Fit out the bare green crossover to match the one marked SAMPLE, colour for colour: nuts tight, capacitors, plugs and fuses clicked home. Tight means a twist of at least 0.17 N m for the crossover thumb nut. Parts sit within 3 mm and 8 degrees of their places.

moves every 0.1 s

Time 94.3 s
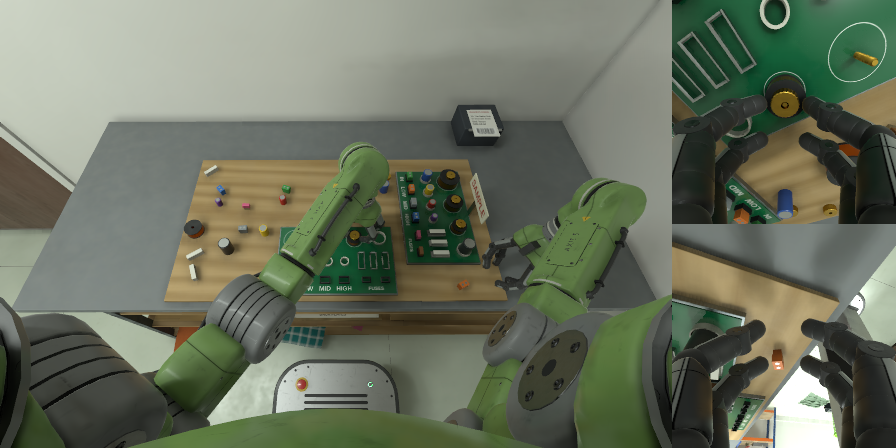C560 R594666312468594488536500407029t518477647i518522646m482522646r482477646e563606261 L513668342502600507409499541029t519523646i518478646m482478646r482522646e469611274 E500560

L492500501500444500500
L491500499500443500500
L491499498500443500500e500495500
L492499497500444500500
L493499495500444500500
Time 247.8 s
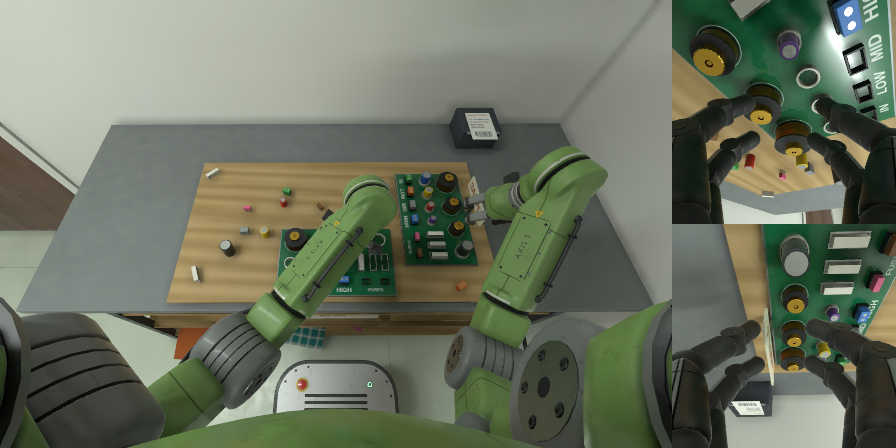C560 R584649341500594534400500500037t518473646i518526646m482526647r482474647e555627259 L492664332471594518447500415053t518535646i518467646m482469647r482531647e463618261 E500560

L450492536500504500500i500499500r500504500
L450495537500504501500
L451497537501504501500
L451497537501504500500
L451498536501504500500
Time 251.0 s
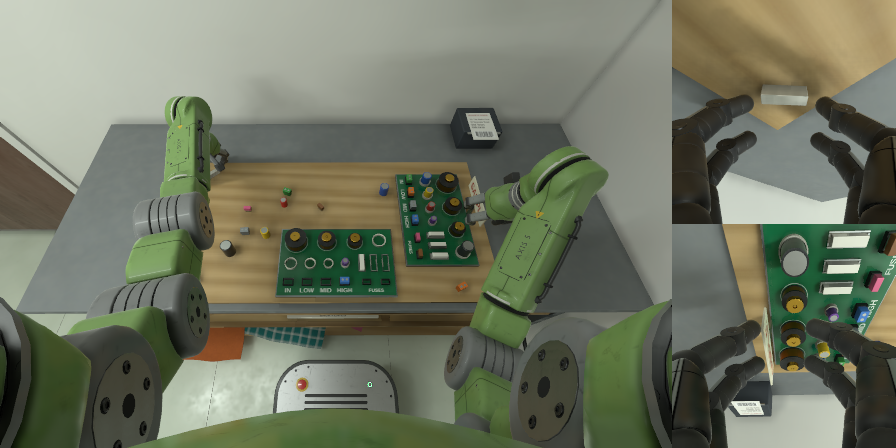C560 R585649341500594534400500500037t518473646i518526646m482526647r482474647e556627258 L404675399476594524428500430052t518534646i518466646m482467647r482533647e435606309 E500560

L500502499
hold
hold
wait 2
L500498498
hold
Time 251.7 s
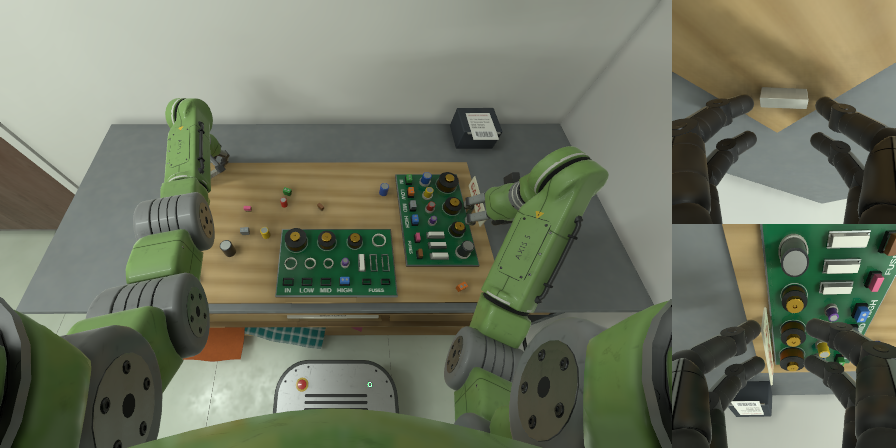C560 R585649341500594534400500500037t518473646i518526646m482526647r482474647e556627258 L404676399476594524428500430052t518534646i518466646m482467647r482533647e435607309 E500560

L500498499
hold
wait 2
L500501498t500495500i500505500m500506500r500494500
L501502498t500489500i500511500m500511500r500488500
Lt500488500i500512500m500511500
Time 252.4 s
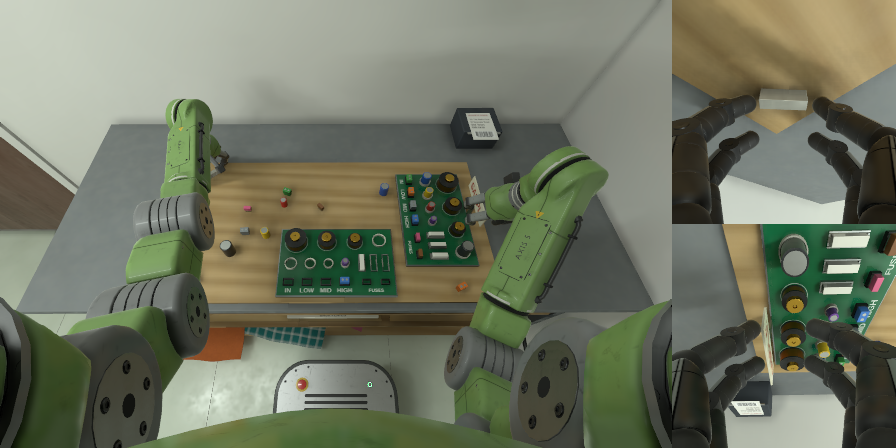C560 R584649341500594534400500500037t518473646i518526646m482526647r482474647e556627258 L404677399476594524428500430043t518529647i518471647m482471647r482529647e435607309 E500560

L500500499t500492498i500512497m500512497r500488497
Lt500482493i500528489m500526489r500474489
Lt500470486i500542478m500538479r500462479
Lt500468485i500544476m500533480r500467480
Lt500466484i500546475m500524486r500476486
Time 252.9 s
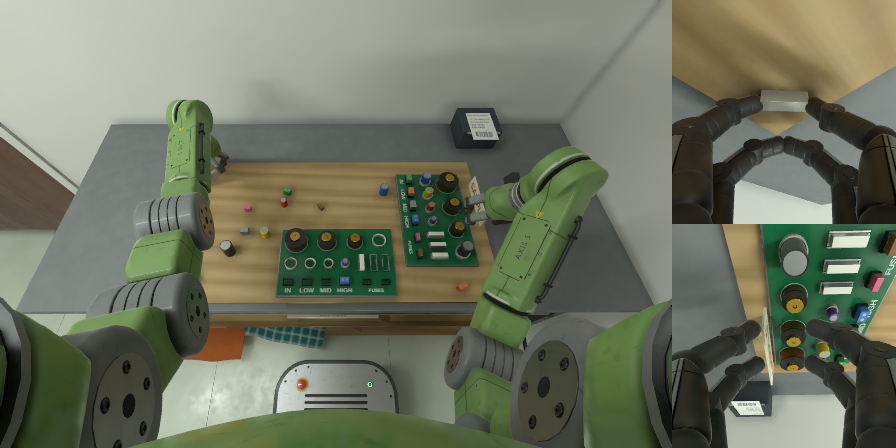C560 R585649341500594534400500500037t518473646i518526646m482526647r482474647e556627258 L404677399476594524428500430033t518524646i518475646m482495639r482505639e435607309 E500560

Lt500470487i500542479m500520490r500480490
L501496499t501471488i500541481m500518491r500482491
L502493498t501473489i500539482m500517491r500483491
L507486495500499500500t500475490i500537484m500515492r500485492
L515480489500497500500t500477492i500534486m500512494r500488494
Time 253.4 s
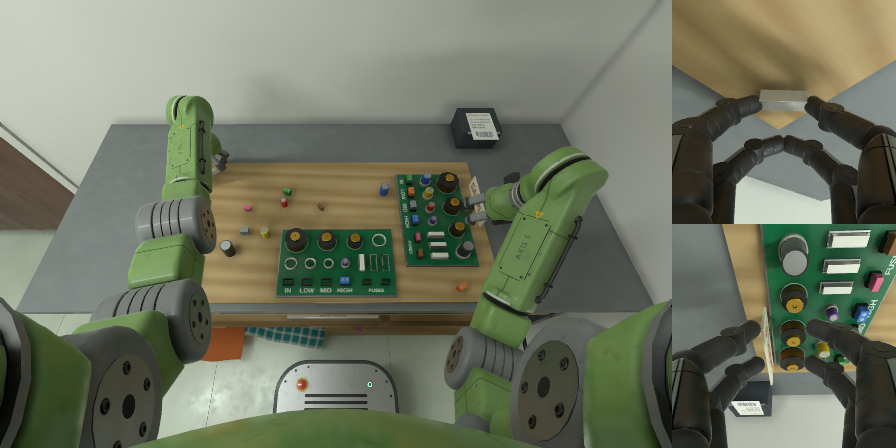C560 R585649340500594534400500500037t518473646i518526646m482526647r482474647e556627258 L406673398476594524429500430034t518524646i518474646m482495640r482505641e436607307 E500560

L531479480500494500500t500479492i500532487m500510495r500490495e517513482
L546482471499491500500t500480493i500531488m500509496r500491496e524518476
L553487467499490500500t500481494i500529490m500507497r500493497
L555491466499490500500t500482494i500527490m500506497r500494497
L556493465499489500500t500483494i500526491m500505497r500495497
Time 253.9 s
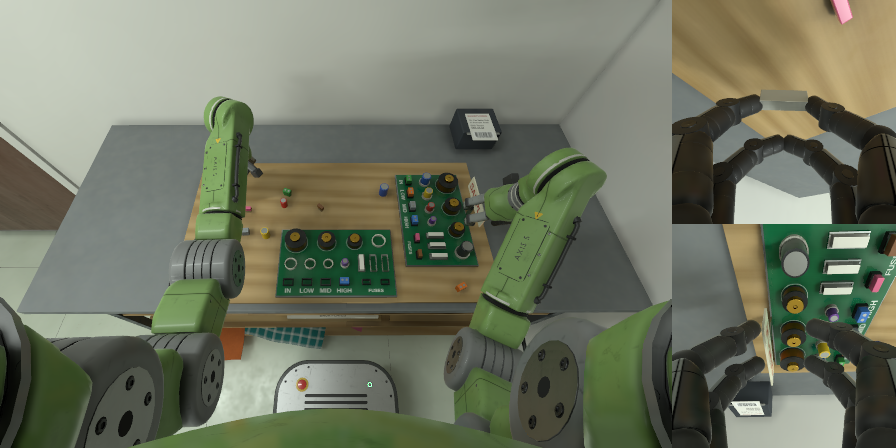C560 R584649341500594534400500500037t518473646i518526646m482526647r482474647e555628258 L432665382472594520441500419034t519524646i518475646m482494641r482506641e448616294 E500560

L555494466499489500500t500483495i500524492m500504498r500496498
L555496466499489500500t500484495i500523493m500503499r500497499
L555497466499489499500
L555498466499490499500t500485495i500522493m500502499r500498499
L555498465499490500500i501521493m500501499r500499499
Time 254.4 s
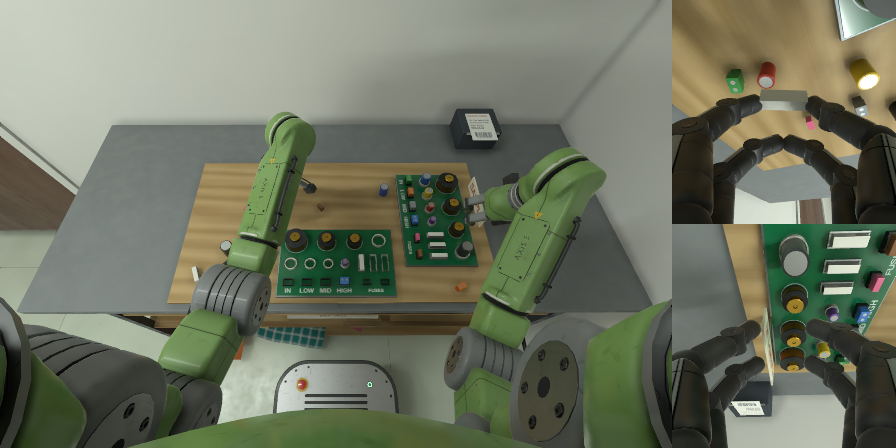C560 R584649341500594534400500500037t518473646i518526646m482526647r482474647e555627258 L462663364469594515458500409035t519525647i518474647m482493641r482507642e459617282 E500560

L555499465499489500500t500487496i501520494
L555500465499489499500i501520494m500500501r500499500
L555500466499489499500t500486496i501521494m500501500
L555500466499489499500t500485495i501523493m500503499r500497499
L555501466499489499500i501522493r500498499
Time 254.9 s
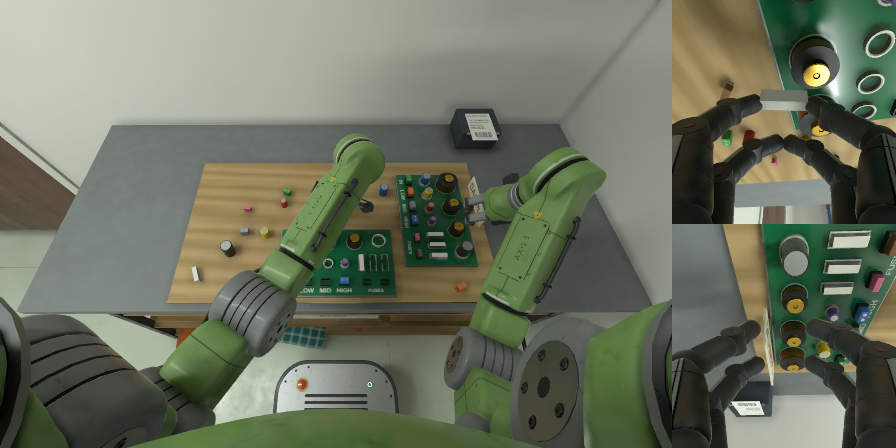C560 R584649341500594534400500500037t518473646i518526646m482526647r482474647e555628258 L492663345466594508477500403035t519525647i518474647m482493642r482507642e469613276 E500560

L554502465499490500500t500486496i501520494m500501500r500499500e523489498
L555503465499490500500t500487496i501519494m500499500r500501500
L554504466499490499500t500488496i501518494
L551506468499490499500i501518494m500499500r500501500
L544509471500491499500i501518494
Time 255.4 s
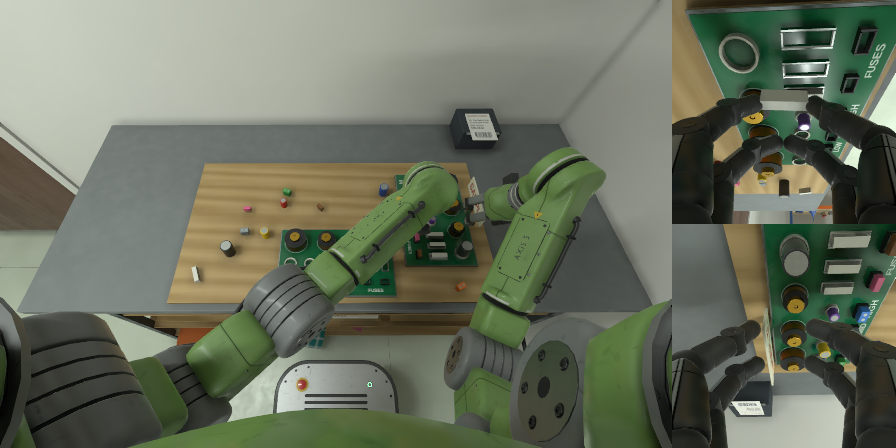C560 R584650341500594534400500500037t518473646i518526646m482526647r482474647e555628258 L520666328465594502495500400035t519525647i518474647m482492642r482508642e483605275 E500560

L530513480500494499500t500486495i501521493m500502499r500498499
L515516489t500484495i501522492m500504498r500496498
R498499499 L505512496500499499500i501523492m500505498r500495498
L500506498500499499500i501523492
Li501523492m500503499r500497499
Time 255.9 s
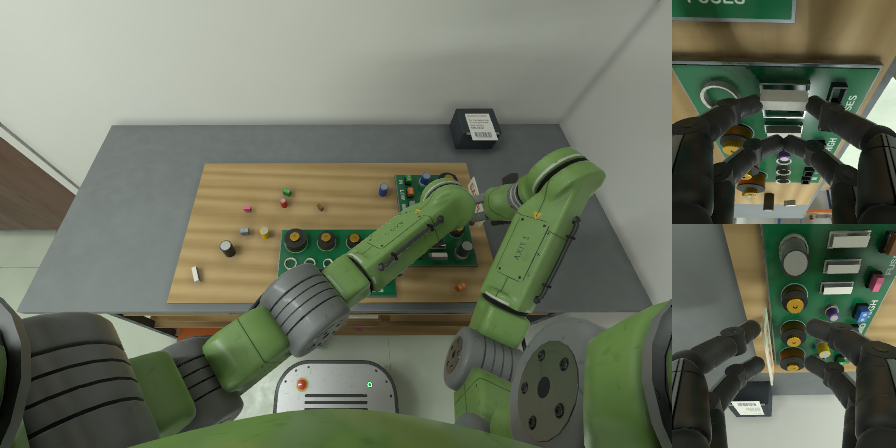C560 R584650341500594534400500500037t518473646i518526646m482526647r482474647e555628258 L527672323465594500500500400035t519525647i518475647m482494641r482506641e488605275 E500560

L499500499i501522492
Lt500485495i501522493m500502499r500498499
Li502521493r500499499
Lt500486496i502521494m500501500r500499500
Li502520494
L498499499i502521493
Li502521493
L498500500t500487496i502520494m500501500r500499500
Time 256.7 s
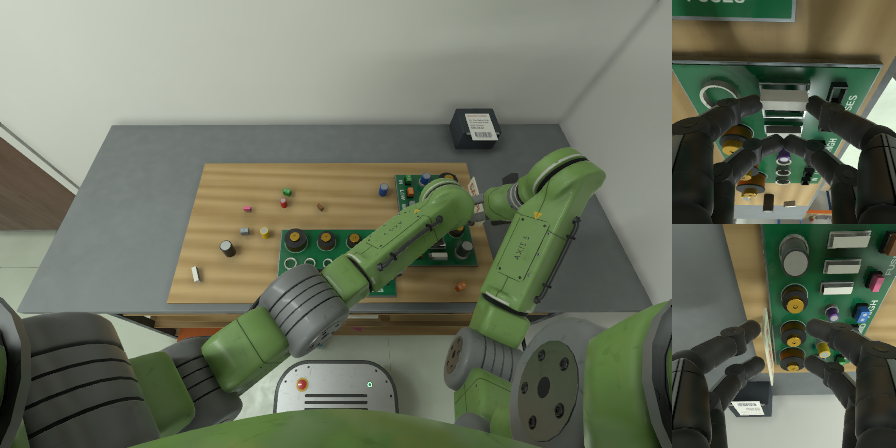C560 R584650341500594534400500500037t518473646i518526646m482526647r482474647e555628258 L526672323466594500500500400035t519525647i518474647m482493642r482507642e488606275 E500560

Li502518494m500499500r500501500
Lt500488496i502518494
Lt500488497i502517495m500498500r500502500
L499500498i502518494m500499500r500501500
L499502498t500486495i502520493m500502499r500498499
L499504498500499500500t500485495i502521493m500504499r500496499
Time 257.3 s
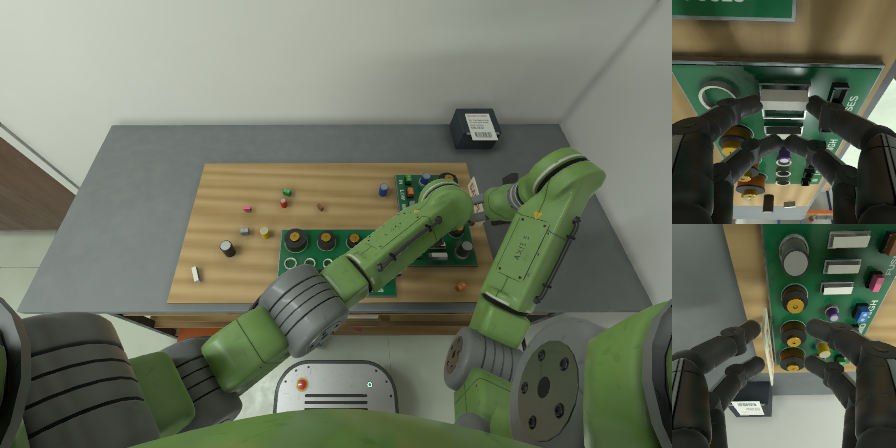C560 R584650341500594534400500500037t518473646i518526646m482526647r482474647e555628258 L526673323466594500500500400035t519525647i518475647m482492642r482508642e488606275 E500560

L499504498i502521493
L499504499i502521493
L499504499i502520493m500501499r500499499
L499503499t500487496i502519494m500499500r500501500
Lt499488496i502517495
